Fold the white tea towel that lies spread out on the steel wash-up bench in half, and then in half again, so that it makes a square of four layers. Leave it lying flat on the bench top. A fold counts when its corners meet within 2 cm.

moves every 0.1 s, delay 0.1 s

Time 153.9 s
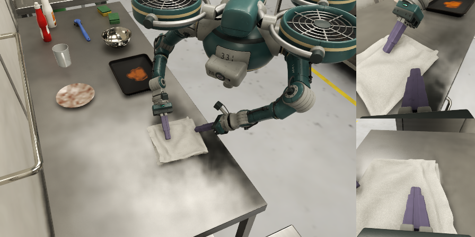C545 R494743464521557421403501475000e489692564 L523739476429562534544500590000e598659437

R489475508501511488520 L504483494501499501540
R481472513501516482500 L506483490501498503500
R476473516501519479540 L508482487501497503540
R473478518501519478500 L508483485502498503540
R470483519500518477540 L509485483502498503540
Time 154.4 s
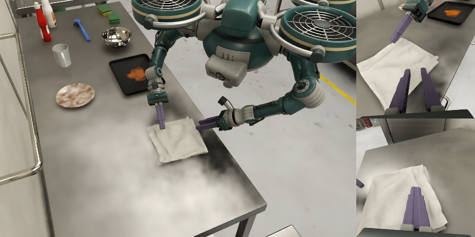C545 R486730470516554417404527499001e491685573 L525729471426559533541500591032e610658436

R467488521500517476540 L511488480501497503540
R466491522499517477540 L510488479500496503535
R467493523499517477540 L511488474501495503500
R469495522499517477540 L514488469501495503500
R473498519500515479538 L514490467501496503500
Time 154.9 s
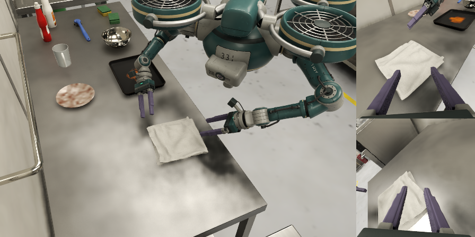C545 R469725481511547413426563525046e495682577 L531723459421554529535499594077e629666442

R478499516500513482500 L513491468501496503500
R484499512500510487500 L510493474501497503500
R489500509500507490500 L508496480500497502500
R494500504 L504498489
R498500501500501498500
